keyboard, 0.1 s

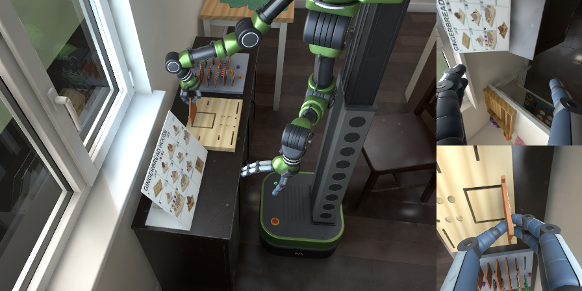R -195 1199 1316, -8 99 7, -98 -9 15, 1, tips 0 -9 145, 12 9 146, -12 9 146. L 93 1062 734, -68 73 -2, 72 67 -17, 126, tips 0 75 145, 12 -74 147, -12 -74 147. Base. Camera 2161, -4 76 65, 100 5 0

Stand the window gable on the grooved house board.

R> f1 x1
